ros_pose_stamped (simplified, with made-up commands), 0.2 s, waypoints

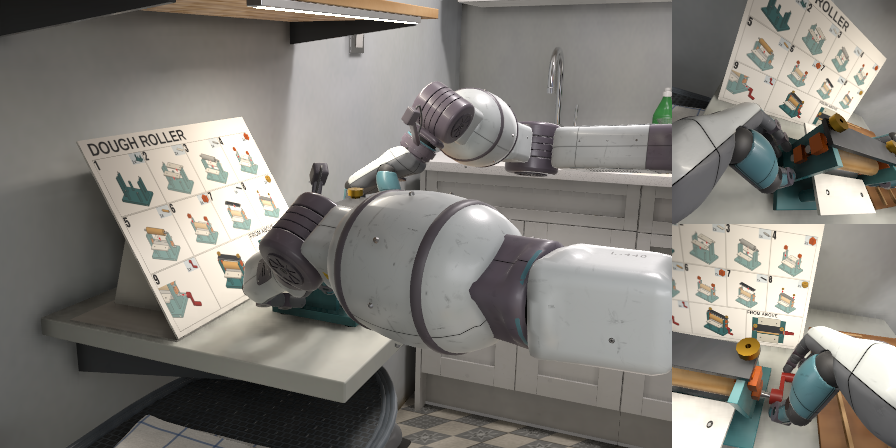R 715 124 938, -8 39 -92, 97 -17 -16, 38, tips 21 16 153, 21 93 155, 9 56 78. L 697 368 923, -7 -87 -50, -95 -9 29, 28, tips 21 -34 153, 34 -82 155, 9 -82 154. Base. Camera 231 1228 1249, 43 -87 -23, -90 -44 0
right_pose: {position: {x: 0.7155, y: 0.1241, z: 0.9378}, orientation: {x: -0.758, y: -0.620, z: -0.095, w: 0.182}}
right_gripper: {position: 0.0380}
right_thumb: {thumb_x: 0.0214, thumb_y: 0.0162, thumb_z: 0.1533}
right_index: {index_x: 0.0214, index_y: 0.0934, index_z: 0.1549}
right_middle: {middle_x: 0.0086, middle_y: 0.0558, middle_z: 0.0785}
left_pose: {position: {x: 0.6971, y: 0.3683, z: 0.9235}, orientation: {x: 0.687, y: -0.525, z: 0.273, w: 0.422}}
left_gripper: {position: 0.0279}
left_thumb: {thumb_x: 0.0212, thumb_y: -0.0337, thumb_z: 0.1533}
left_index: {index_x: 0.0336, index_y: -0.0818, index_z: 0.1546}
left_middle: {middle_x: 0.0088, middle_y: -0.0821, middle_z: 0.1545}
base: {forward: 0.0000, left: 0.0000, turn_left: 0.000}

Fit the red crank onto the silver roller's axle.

right_pose: {position: {x: 0.7155, y: 0.1264, z: 0.9378}, orientation: {x: -0.758, y: -0.619, z: -0.095, w: 0.182}}
right_gripper: {position: 0.0233}
right_thumb: {thumb_x: 0.0225, thumb_y: 0.0323, thumb_z: 0.1518}
right_index: {index_x: 0.0235, index_y: 0.0766, index_z: 0.1523}
right_middle: {middle_x: 0.0087, middle_y: 0.0558, middle_z: 0.0784}
left_pose: {position: {x: 0.6968, y: 0.3672, z: 0.9236}, orientation: {x: 0.687, y: -0.525, z: 0.273, w: 0.421}}
left_gripper: {position: 0.0285}
left_thumb: {thumb_x: 0.0217, thumb_y: -0.0334, thumb_z: 0.1534}
left_index: {index_x: 0.0336, index_y: -0.0815, index_z: 0.1546}
